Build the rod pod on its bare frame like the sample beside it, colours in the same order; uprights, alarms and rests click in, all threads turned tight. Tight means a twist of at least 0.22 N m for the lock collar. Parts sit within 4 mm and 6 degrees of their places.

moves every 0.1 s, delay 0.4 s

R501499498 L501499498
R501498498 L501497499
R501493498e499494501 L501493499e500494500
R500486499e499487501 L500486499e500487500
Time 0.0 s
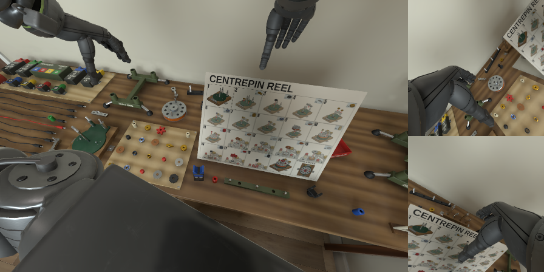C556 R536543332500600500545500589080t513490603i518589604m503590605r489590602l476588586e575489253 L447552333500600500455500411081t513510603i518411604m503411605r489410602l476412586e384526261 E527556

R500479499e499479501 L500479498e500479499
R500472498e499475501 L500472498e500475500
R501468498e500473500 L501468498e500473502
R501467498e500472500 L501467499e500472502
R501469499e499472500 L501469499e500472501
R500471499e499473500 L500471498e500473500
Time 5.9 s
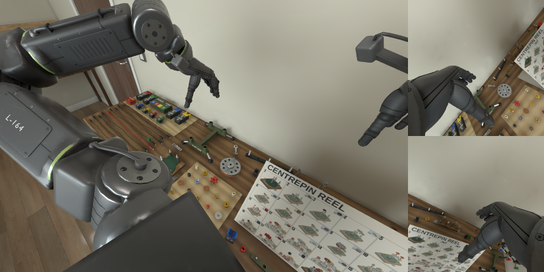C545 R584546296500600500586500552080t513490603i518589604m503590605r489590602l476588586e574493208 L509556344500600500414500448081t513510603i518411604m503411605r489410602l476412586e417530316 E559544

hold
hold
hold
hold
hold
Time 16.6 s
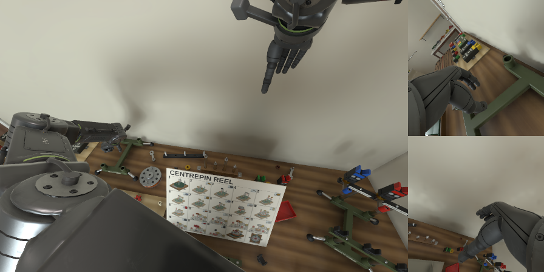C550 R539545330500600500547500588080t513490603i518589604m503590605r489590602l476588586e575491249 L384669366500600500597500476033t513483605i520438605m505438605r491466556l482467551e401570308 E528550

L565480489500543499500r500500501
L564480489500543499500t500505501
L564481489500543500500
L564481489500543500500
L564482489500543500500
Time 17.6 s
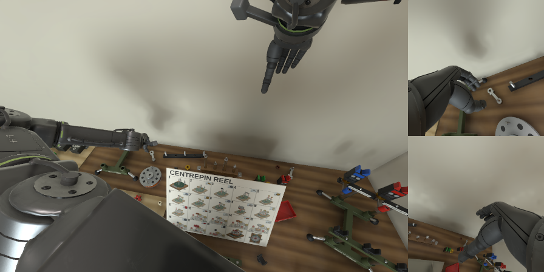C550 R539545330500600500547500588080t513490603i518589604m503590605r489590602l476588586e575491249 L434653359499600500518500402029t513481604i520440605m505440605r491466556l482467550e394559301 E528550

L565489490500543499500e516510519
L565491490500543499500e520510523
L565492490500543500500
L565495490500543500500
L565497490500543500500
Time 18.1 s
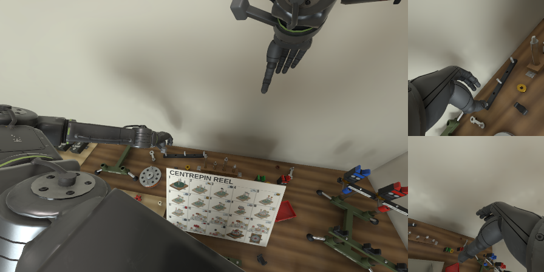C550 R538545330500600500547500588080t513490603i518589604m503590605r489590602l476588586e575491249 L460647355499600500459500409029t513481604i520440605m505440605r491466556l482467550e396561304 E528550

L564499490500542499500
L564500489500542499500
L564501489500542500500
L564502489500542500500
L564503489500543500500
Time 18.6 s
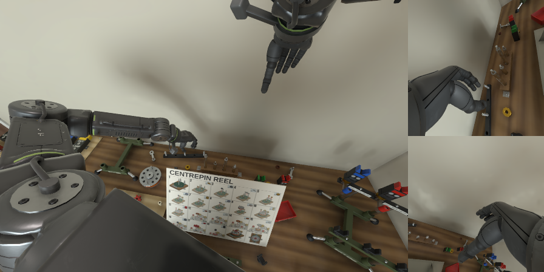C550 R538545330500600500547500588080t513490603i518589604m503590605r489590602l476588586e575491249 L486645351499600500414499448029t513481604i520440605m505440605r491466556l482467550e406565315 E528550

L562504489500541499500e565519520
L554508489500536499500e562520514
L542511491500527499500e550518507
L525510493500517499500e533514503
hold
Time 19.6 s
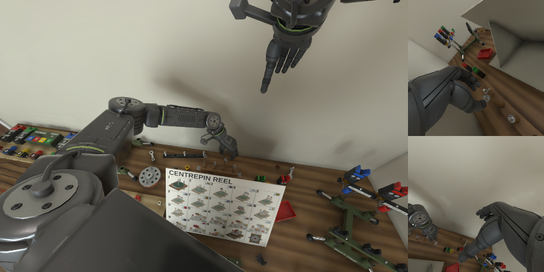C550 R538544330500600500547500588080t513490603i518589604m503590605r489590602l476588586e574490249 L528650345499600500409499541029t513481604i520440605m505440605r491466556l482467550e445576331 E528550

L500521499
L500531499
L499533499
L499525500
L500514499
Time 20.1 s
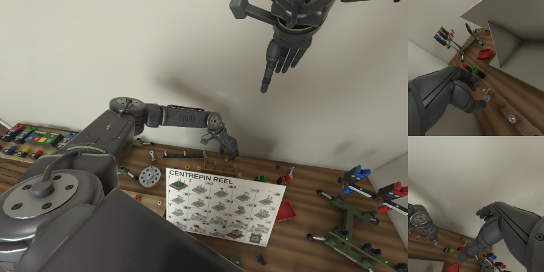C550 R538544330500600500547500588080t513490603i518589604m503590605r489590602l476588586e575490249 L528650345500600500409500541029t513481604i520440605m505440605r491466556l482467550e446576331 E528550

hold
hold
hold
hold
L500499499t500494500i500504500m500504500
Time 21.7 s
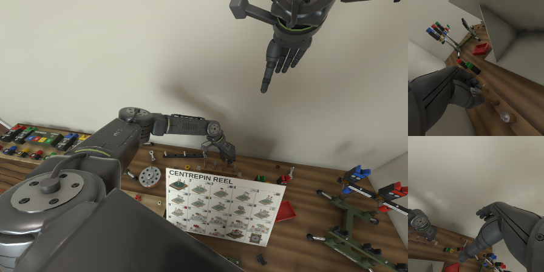C550 R538544330500600500547500588080t513490603i518589604m503590605r489590602l476588586e574490249 L528662346500600500409500541012t513472605i520448605m505448605r491466556l482467550e449583329 E528550

Lt501489496i499506498r500500497
Lm500506498l501500498
Lr500500498l501500498
Lt501489497i499506498r500500498
Lt501488496r500500498l500500498
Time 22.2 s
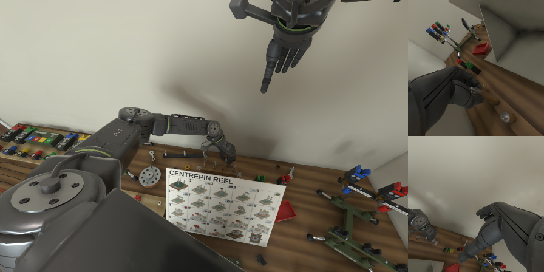C550 R538544330500600500547500588080t513490603i518589604m503590605r489590602l476588586e574490249 L528662346500600500409500541009t513470604i520448605m505449605r491466554l482467549e449583329 E528550

Lr500500498l500500498
L500497499t501487496m499506497r500500498
L500489498i499507498r500500498l500499498
L500478498r500499498
L499464498500499499500t501487495e488478507
L496452498500497499500t501486495r500499499l500499499
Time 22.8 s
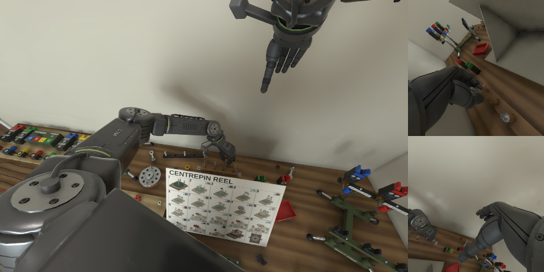C550 R538544330500600500547500588080t513490603i518589604m503590605r489590602l476588586e574490249 L528662346500600500409500541009t513470604i520449605m506450605r492467550l482467545e449583329 E528550

L487440498500492500500t501485494i499508497m500507497r500499499
L477433497500487500500
L462433496500478500500r500499499l500499500
L449440494500471500500i498508497
L438453493500464500500
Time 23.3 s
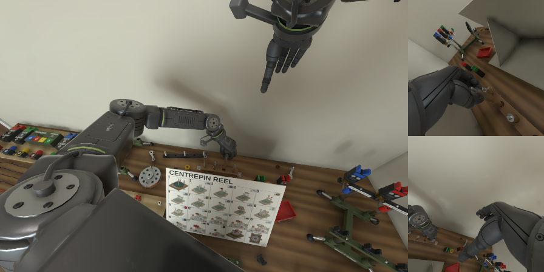C550 R538544330500600500547500588080t513490603i518589604m503590605r489590602l476588586e574490249 L527650345500600500408500540008t513470604i520449605m505450605r492466548l482466543e445577330 E528550

L433465493500461500500
L431474493500459500500
L431479494500458500500
L431483498500458500500
L431486502500458500500
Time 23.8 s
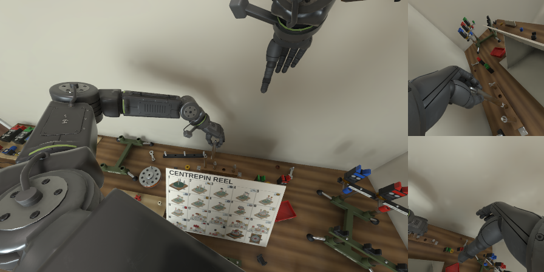C550 R538544330500600500547500588080t513490603i518589604m503590605r489590602l476588586e575490249 L509626344500600501400500505008t513470604i520449605m505450605r492464547l482465543e422562326 E528550

L431490508500458500500
L431493513501458500500
L431497518501458500500
Re499500501 L431501523501458500500e482496463
L432504528501458500500e489499473
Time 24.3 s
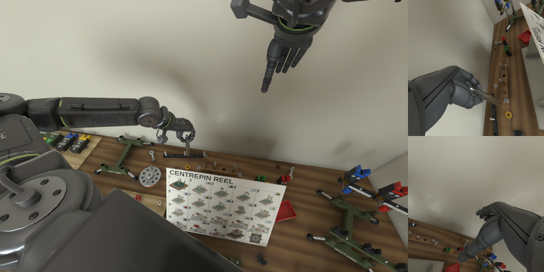C550 R538544330500600500547500588080t513490603i518589604m503590605r489590602l476588586e575491249 L481618344500600501414501448008t513470604i520449605m505450605r492464547l482465543e396555305 E528550

L433507534501458500500e493501484
L433511539501458500500e498501496
Re499500501 L433514544501458500500e502504505
L435516547501458500500
L435518548501458500500
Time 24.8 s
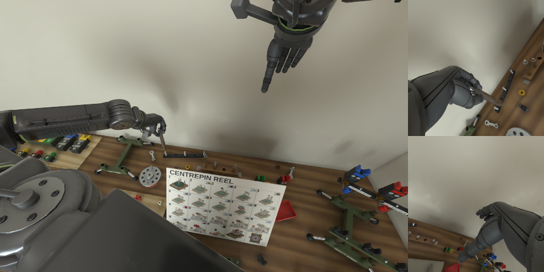C550 R539544330500600500547500588080t513490603i518589604m503590605r489590602l476588586e575491249 L453618353500600502458502409008t513470604i520449605m505450605r492464547l482465543e386552288 E528550

L436521548501459500500
L438525548501460500500
L444533544501464500500
L452539538501469500500t502486495i498509497r500499500
L467541526502478501500
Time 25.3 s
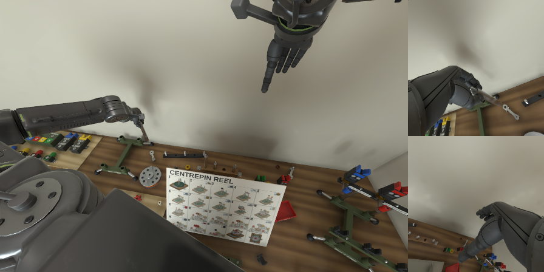C550 R539544330500600500547500588080t513490603i518589604m503590605r489590602l476588586e575491249 L427624371501600502515502401008t513470604i520449605m505450605r492464547l482465543e387553289 E528550

L481537514
L492524504501494501500
L497512500
hold
hold
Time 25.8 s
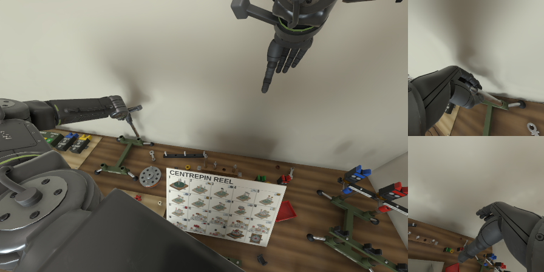C550 R539544330500600500547500588080t513490603i518589604m503590605r489590602l476588586e575490249 L407639387501600503556502417008t513470604i520449605m505450605r492464547l482465543e395556303 E528550

hold
hold
L501499499500500501500
L501500499500500502500
L501502499
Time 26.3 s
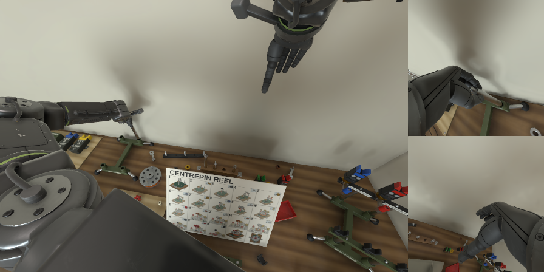C550 R539544330500600500547500588080t513490603i518589604m503590605r489590602l476588586e575490249 L405644388500600503559503419008t513470604i520449605m505450605r492464547l482465543e398559307 E528550

L501503499500500502500
L501503499500500502500
L501504499
L501505499
L500506498
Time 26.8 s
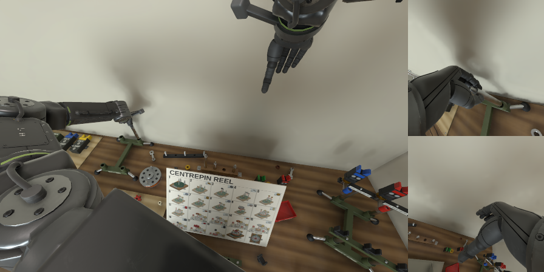C550 R539544330500600500547500588080t513490603i518589604m503590605r489590602l476588586e575490249 L405645388498600503559504419008t513470604i520449605m505450605r492464547l482465543e399559308 E528550

L501506498
L501506498
L501506498
L500506498e505500505
L500506498
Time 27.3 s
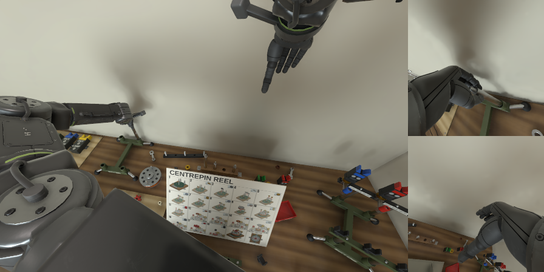C550 R539544330500600500547500588080t513490603i518589604m503590605r489590602l476588586e575490249 L405647388497600503559504419008t513470604i520449605m505450605r492464547l482465543e400560309 E528550

L500506499
L501506499
L500506498
L500505498
L500505498
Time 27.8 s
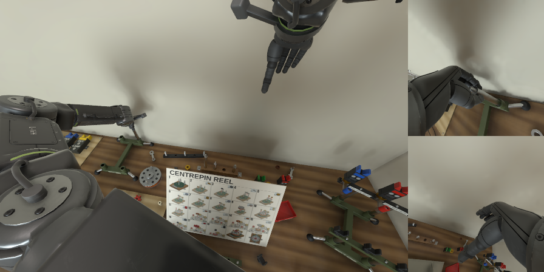C550 R539545330500600500547500588080t513490603i518589604m503590605r489590602l476588586e575490249 L405650388497600503559504419008t513470604i520449605m505450605r492464547l482465543e402561311 E528550

L501504499
hold
L500498499
L500498499
hold
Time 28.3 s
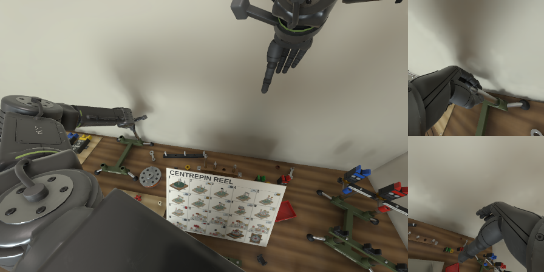C550 R539545330500600500547500588080t513490603i518589604m503590605r489590602l476588586e575490249 L405653388497600503559504419008t513470604i520449605m505450605r492464547l482465543e403562312 E528550

hold
L501499498
hold
Lt501490497i499507498m500506498
Lt500497499i500502499m500502499
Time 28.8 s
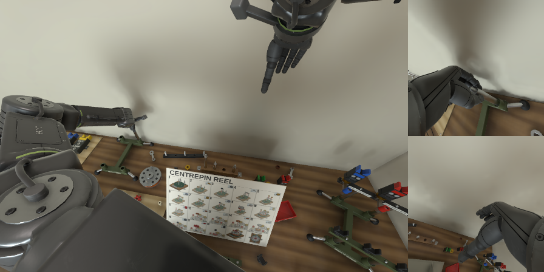C550 R538545330500600500547500588080t513490603i518589604m503590605r489590602l476588586e575490249 L405653388497600503559504419008t513470604i520449605m505450605r492464547l482465543e403562312 E528550

Lt500501500i500499500m500499500
Lt500501500i500498500m500498500
L501498499t500501500i500498500m500498500
L501494499500500499500t500502500i500498500m500498500
L501488500499500498500t500503500i500497500m500497500
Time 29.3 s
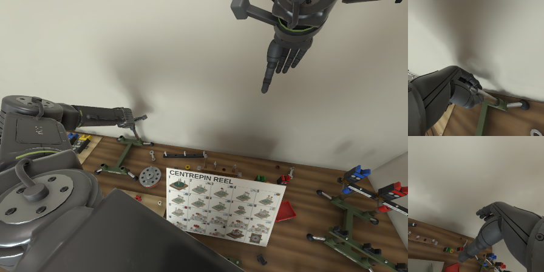C550 R539545330500600500547500588080t513490603i518589604m503590605r489590602l476588586e575490249 L405653388497600503559504419009t513471604i520448605m505450605r492464547l482465543e403562312 E528550

L500484500498500498500t500503500i500498500r500500501l500500501
L500483500498500498500t500503500i499500500r500502503l500502502
L500488499498500498500m500499500r500501503l501503503
Li500501500r500501505l500501503
Lt500501500i501500500l500500502
L500498499l500500501
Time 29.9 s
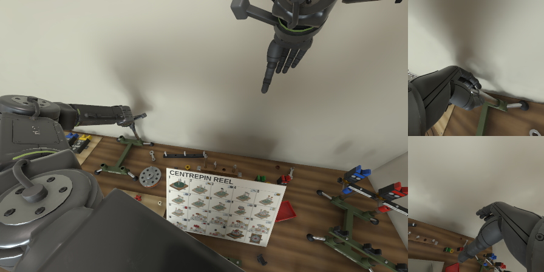C550 R539545330500600500547500588080t513490603i518589604m503590605r489590602l476588586e575490249 L406651389498600502559503419017t513474604i520444605m505446605r492464547l482465543e402561311 E528550

Lr500500502l500500501
Ll500500501
Lt500495500i500505500m500504500r500501502l501500503
hold
Li499505500m500505500
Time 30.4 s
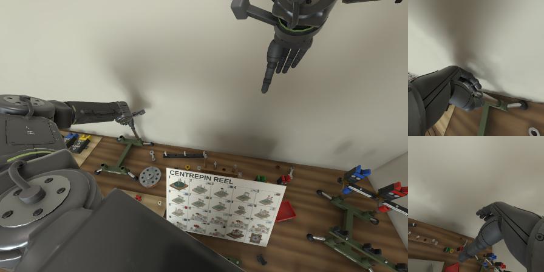C550 R539545330500600500547500588080t513490603i518589604m503590605r489590602l476588586e575490249 L406648389500600500559500419019t512477604i520445605m505445605r492465553l482467547e401560310 E528550

Lt500496500i499504500m500505500
Li499501500m500501500
Lt501490497i499505498m500504498r500500498l500500499
Lt500498499i500502499m500502499r499500500l500501500
Lt501493497i500504499m500506498r500500499l500500499
Lt501488495i499505498m499509496r500500497l500500498
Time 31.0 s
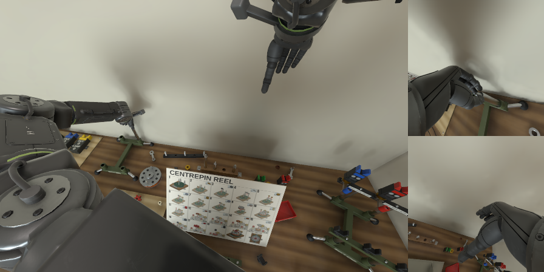C550 R539545330500600500547500588080t513490603i518589604m503590605r489590602l476588586e575490249 L405648389500600500559500419009t512471604i520451605m505450605r492466555l483467550e401560310 E528550

Lt501486495i499506498r500500497
Ll501500498
Lt500488496i500504499r500500498l501500498
Lr500500498
Lr500500498l500500498
